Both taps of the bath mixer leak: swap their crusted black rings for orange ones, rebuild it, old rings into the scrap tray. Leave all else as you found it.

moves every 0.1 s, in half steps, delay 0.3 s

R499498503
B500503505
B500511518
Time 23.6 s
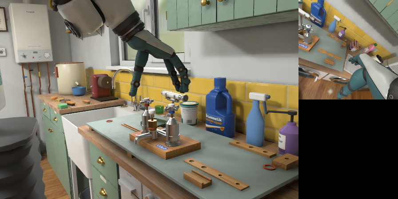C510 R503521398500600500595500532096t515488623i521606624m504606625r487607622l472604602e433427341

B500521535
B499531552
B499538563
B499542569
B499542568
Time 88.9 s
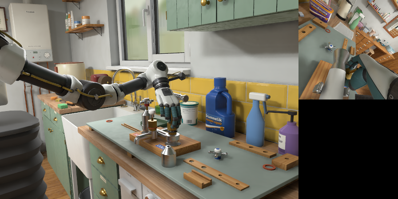C510 R518566484500600500532500405029t515524624i524569625m506568625r491540564l479539558e444532464

R496496499499396498500r500500497l500500498
R496496499499388498500t501520495i498490498m499491498r500501497l500500498
R497496499499384498500t501522494i498489497m499490497l500500498
R497496499500384500500i498488497r500501498l500501498
R497496499500384500500t500522493r500501498
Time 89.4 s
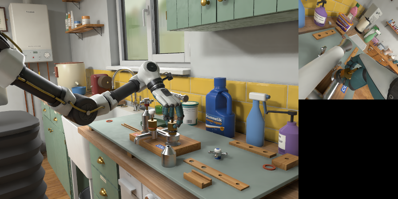C510 R518566484500600500575500434028t516525624i524568625m506568625r490540560l479540554e437543460

R497496499500384500500t499522493
R499496498502386499500
R499496498502384499500r499501499l500501499
R499496498500384500500
R498496501500392500500
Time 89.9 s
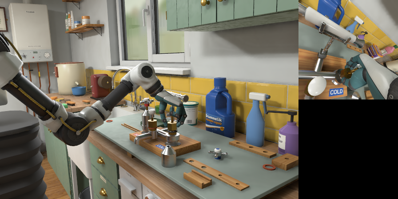C510 R518566484500600500598500522027t517526624i524568625m505567625r490542557l479541552e433556448

R498492501501426502500
R498490501503466501500
R498486501
R498486501
R498486501t498522493m501490496
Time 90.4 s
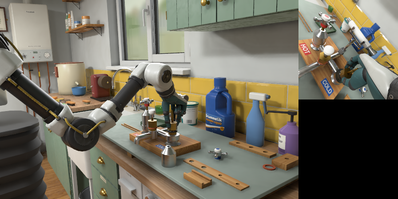C510 R518566484500600500553500585027t517526624i524568625m505568625r490543556l478542551e444556432

hold
hold
hold
R497496499500504500500
R497496499500508500500t501521494
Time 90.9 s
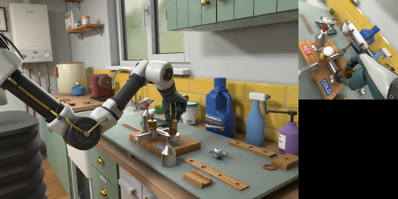C510 R518564484500600501552499585027t515526624i524568625m507569625r490543556l478542551e446555431

R498496501500518500500
R498494501500526500500
R498494501499534498500
R498492501499538498500
R498492501500542500500t502522493
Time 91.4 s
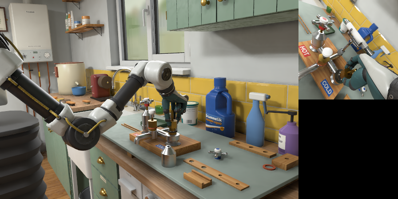C510 R518564484500600501559500581027t514526624i524568625m507568625r490543556l478542551e445555432

R498492501500542500500
R498494501500542500500
R498494501497542499500
R498492501497542499500
R497492499500542500500
